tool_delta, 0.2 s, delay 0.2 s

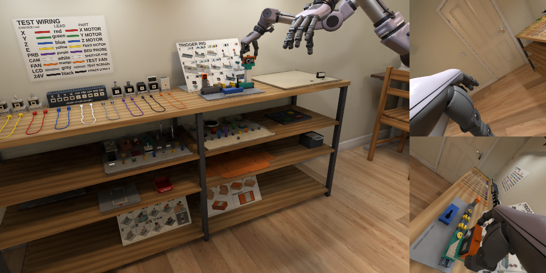R 231 206 1564, -3 100 7, -97 -1 -23, 41, tips 15 9 124, 24 84 126, 5 45 63, -12 43 55, -28 40 51. L 292 96 890, -17 97 -19, 78 25 58, 96, tips 15 12 123, 26 -105 124, 5 -106 125, -16 -106 122, -40 -102 103. Base. Camera 1236, -2 39 92, 100 5 0

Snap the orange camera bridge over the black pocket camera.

R500500506500503500485t504530495i498471494m500499501r500499501l500500500 L500500500
